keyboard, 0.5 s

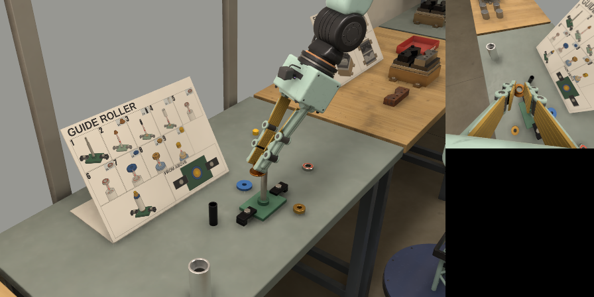R 79 614 969, -50 84 -23, -40 1 92, 23. Camera 816, -1 52 86, 100 1 0

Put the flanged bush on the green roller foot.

> d21 r11 w72 e4 x23
